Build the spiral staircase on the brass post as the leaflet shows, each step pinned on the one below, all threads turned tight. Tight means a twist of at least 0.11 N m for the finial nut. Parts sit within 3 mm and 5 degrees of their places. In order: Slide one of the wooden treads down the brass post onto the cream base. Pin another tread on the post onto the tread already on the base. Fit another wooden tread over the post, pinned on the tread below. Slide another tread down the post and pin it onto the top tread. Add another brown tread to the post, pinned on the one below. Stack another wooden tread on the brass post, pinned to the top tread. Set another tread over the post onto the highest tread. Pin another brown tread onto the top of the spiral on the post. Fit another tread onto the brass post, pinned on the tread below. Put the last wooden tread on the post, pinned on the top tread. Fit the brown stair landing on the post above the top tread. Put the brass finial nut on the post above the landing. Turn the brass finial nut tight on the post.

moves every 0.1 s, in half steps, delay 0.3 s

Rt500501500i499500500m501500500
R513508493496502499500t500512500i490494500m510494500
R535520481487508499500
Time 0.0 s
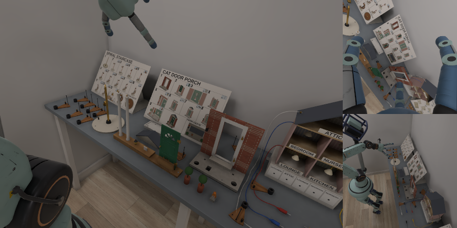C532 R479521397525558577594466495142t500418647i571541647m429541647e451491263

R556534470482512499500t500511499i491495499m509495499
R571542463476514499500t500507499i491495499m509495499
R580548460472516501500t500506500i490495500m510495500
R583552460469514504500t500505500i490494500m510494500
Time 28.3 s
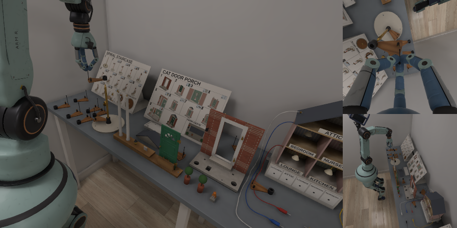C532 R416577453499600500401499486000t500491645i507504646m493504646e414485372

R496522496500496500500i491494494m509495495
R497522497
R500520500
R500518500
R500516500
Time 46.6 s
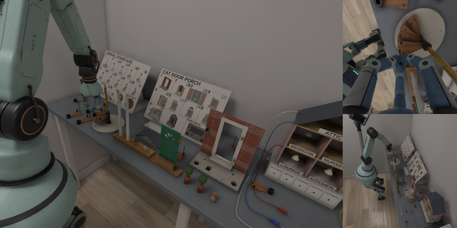C532 R422626445503600503597497525000t500493646i507504646m493504646e417493394

hold
Rt500503498i495497497m506498497
Rt500501500i499500500m501500500
Rt500498500i502501500m498501500
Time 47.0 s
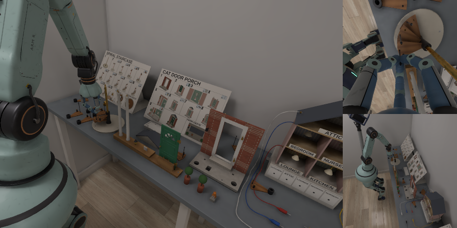C532 R422626445504600505597495525000t500493646i508504646m492504646e417493393

Rt500496500i504502500m496502500
hold
Rt500497500
Rt500497500
hold
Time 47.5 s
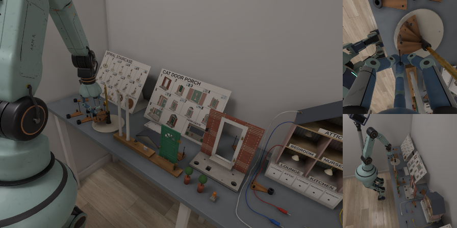C532 R422626445504600505597495525006t500490646i510506646m490506646e417493393

Rt500498500
hold
Ri501501501
hold
Rm499501500
R500488500500496500500
R500464500499490499500
R496444504499474499500
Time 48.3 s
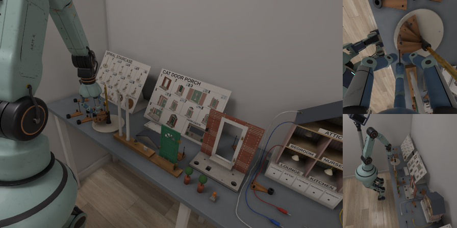C532 R422626445504600505597495525012t500486646i512507647m488507646e417493393

R488438513497454500500
R478446523496442499500
R470464532496436499500
R465482536496434499500
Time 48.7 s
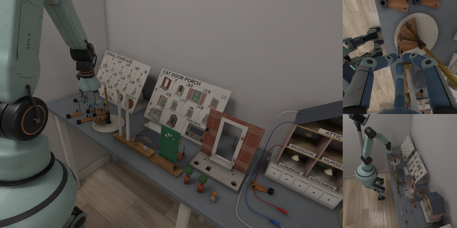C532 R420616446503600505590495544013t500486646i513507647m487507646e415489386

R466494539496436499500
R466502539497436500500
R467510535497436500500
R468512533497436500500
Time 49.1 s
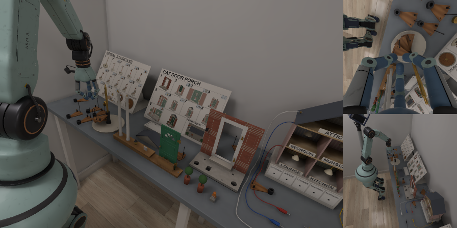C532 R413611454503600503559495581013t500486646i513507647m487507646e414490388

R468514533497436500500
R468516533499436501500
R470518532500436500500
R470518532500434500500
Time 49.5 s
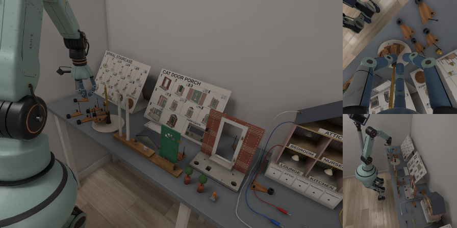C532 R406613461502600502514498599013t500486646i513507647m487507646e412493396

R470520532497436500500
R470520532497436500500
R467520535499436501500
R467522535499436501500
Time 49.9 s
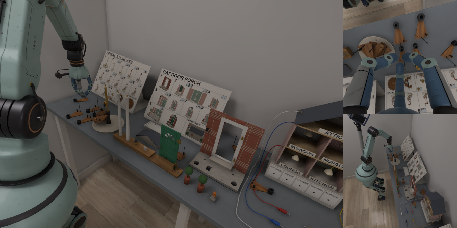C532 R400617468501600501467499594013t500486646i513507647m487508646e409497404

R467526535500436500500
R465530536500436500500
R464534538499438501500
R468540533499448501500
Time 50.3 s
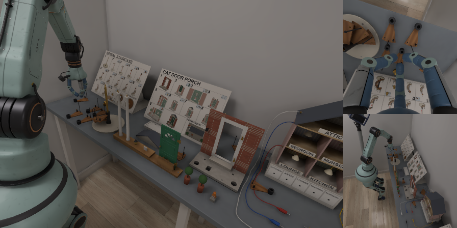C532 R392622476501600500426500568013t500486646i513507647m487508646e405503412

R481546520500466500500
R493536507500484500500
R499516501
hold
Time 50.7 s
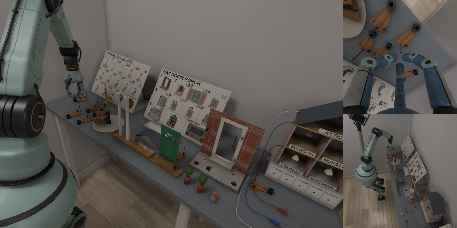C532 R386631482500600499407501536013t500486646i513507647m487508646e402510420

hold
R501506499503500500500
R503512500504500501500
R503518500
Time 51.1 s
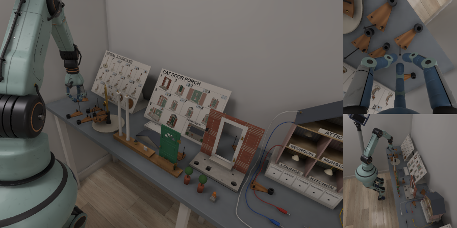C532 R386633482500600499406501534013t500486646i513507647m487508646e401512422

R501520499
R500522500
R500522500
R500520500
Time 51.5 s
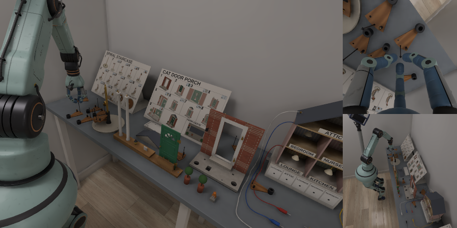C532 R386636482500600501406499534013t500486646i513507647m487508646e402513423

R500514500
hold
hold
R500500500t500504501i495497500m503498501
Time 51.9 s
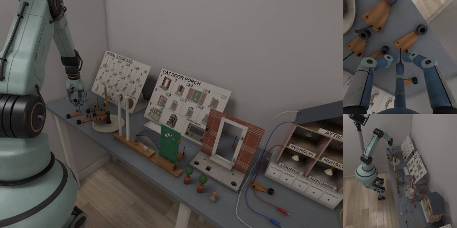C532 R386640482500600501406499534013t500486646i513507647m487508646e401515425

hold
Rt500505500m504498500
Rt500506499i495497499m505497499
Rt500506500i495497500m505497500
R500492500t500501499i498499499m501499499
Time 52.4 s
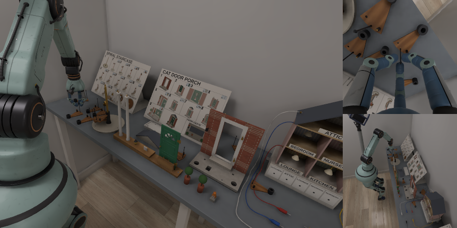C532 R386641482500600501406499534006t500489647i509505647m489506647e401515425

R500482500t500503497i494497496m505497496
R500472500t500507495i490494493m510494493
R501462499t500509495i489493492m511493493
R500452500i490494493m511494494
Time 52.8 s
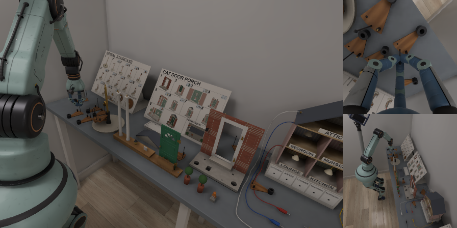C532 R386639482500600501406499534002t500491647i507504648m491505647e401514424

R500448500t500508496
R500456500i490495494
R500470500
R500484500
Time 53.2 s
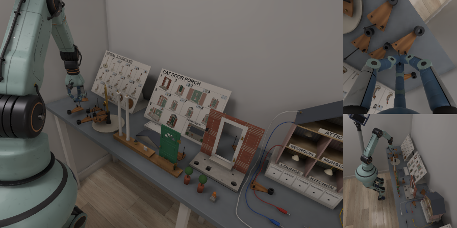C532 R386631482500600501406499534000t500492646i506503646m492505646e402509419

hold
hold
hold
R510480493500514500500
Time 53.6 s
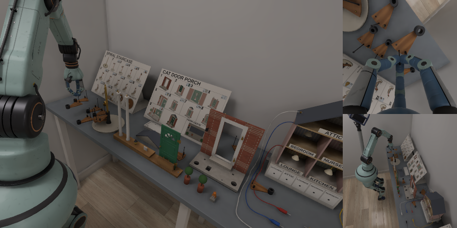C532 R386625482500600501406499534000t500492646i506503646m492505646e402507417

R518460484500532500500
R528448474500548500500
R536448468500558500500
R539450468500562500500
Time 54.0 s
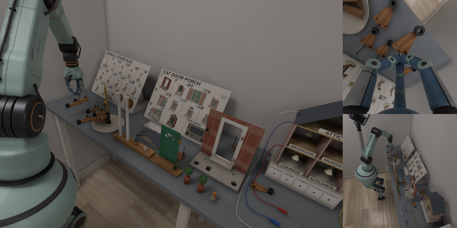C532 R388621481500600501410499544000t500492646i506503646m492505646e404505414

R536454468500564500500
R535458469500564500500
R533460471499564501500
R532462472499564501500
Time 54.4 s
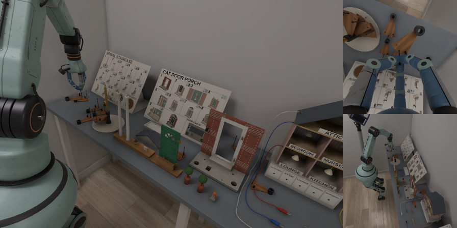C532 R396610474500600502439499579000t500492646i506503646m492505646e408497403

R532464472500564500500
R532464472500564500500
R530464471501566501500
R530464471501564501500
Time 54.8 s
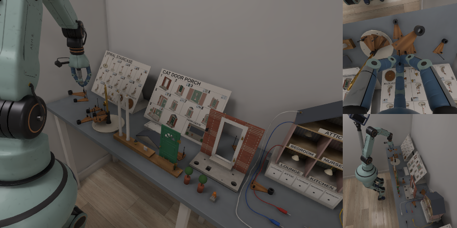C532 R403602468500600502483498599000t500492646i506503646m492505646e411492394

R533464471500564500500
R533466471500564500500m510493493
R532464472500566500500
R533464471500564500500
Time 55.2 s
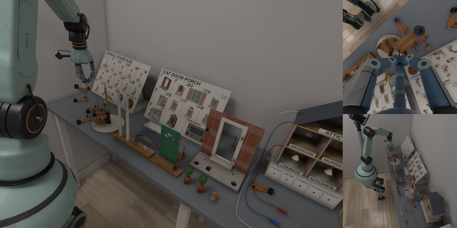C532 R410594461500600503531497595000t500492646i506503646m492505646e413489385

R535464469500564500500
R537464467501564501500
R539462465501564501500
R542460462500562500500
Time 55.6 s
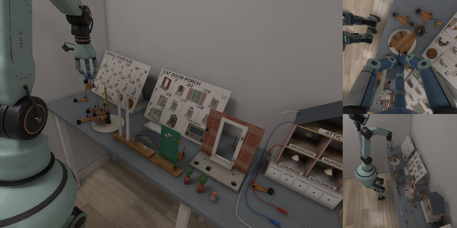C532 R417586455501600503572497569000t500492646i506503646m492504646e414486376

R543464461500560500500
R539480465500548500500
R530496474500534500500
R518500487499518499500
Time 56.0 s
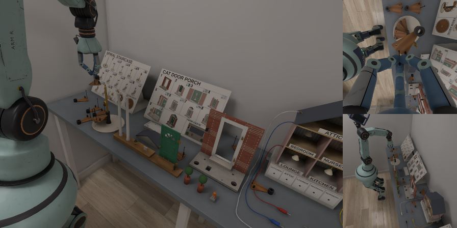C532 R426578447501600504596498528000t500492646i506503646m492505646e413484365

R507500496499506499500
R500500500
hold
R499502499
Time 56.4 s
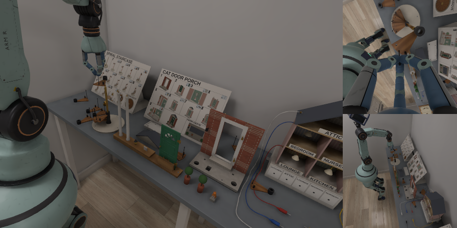C532 R431577444502600503599498512000t500492646i506503646m492504646e413484363

R497510497501500501500
R497518494502500504500
R498522496
R500520500
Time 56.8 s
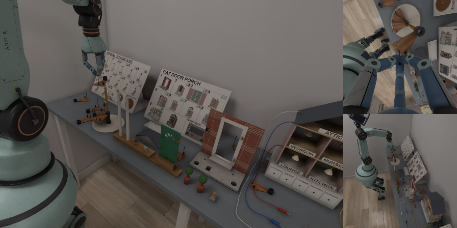C532 R431578443502600503599497513000t500492646i506503646m492504646e413484363

R500518500
R500516500
R500514500
R500512500
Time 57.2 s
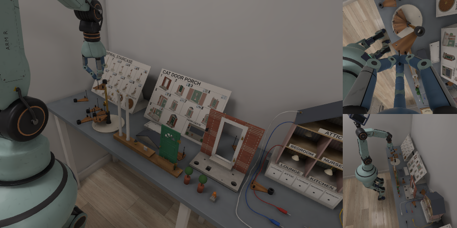C532 R430582443500600504599499512000t500492646i506503646m492504646e413484364

R500510500
R500510500
R500510500
R500512500
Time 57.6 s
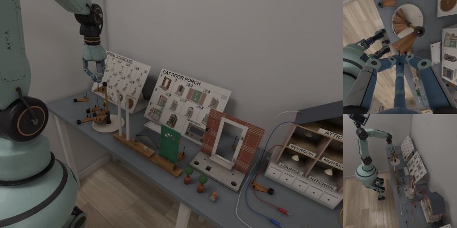C532 R430585443500600504599499512000t500492646i506503646m492504646e413484365

R500514500
R500518500
R501524501
R500532503
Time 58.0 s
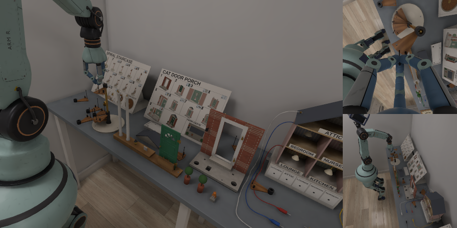C532 R430588443500600504599499512000t500492646i506503646m492504646e413485366

R499544501
R500554500
R500560500
R500564500
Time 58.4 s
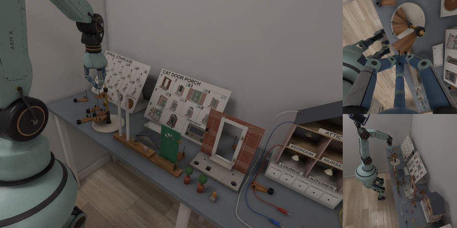C532 R430595443500600503599499513000t500492646i506503646m492504646e414485370

R500566500
R500564500
R500552500
R500538500
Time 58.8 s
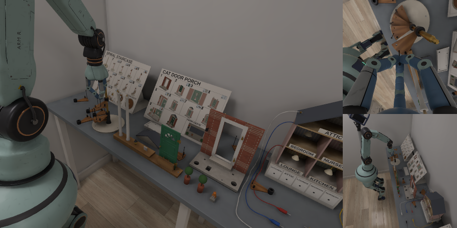C532 R430609443500600503599499512000t500492646i506503646m492504646e417487379

R501524499t499508496i491495495m510494495
R501516499
R500508500
hold
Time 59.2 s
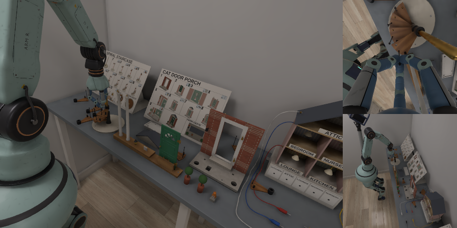C532 R430618443500600503599499512000t500492646i506504646m492505646e418490386

hold
R499500499500498497500
R499502499501498496500
R497506500
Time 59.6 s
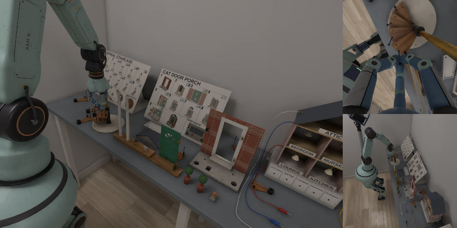C532 R430619443500600504599499512000t500492646i506504646m492505646e419490386

R500508500
R501508501
R500508500
R500508500
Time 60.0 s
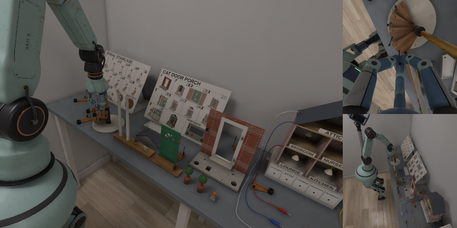C532 R430620443502600504599497513000t500492646i506504646m492505646e418490387

R500506500
R500504497504500498500
R500506497507500498500m510493493
R500504497
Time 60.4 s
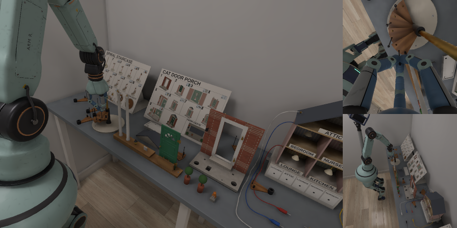C532 R430621443502600504599497513000t500492646i506504646m492505646e419491388

hold
hold
Rt499506497i493496496m508495496
Rt500502499i498499499m503498499
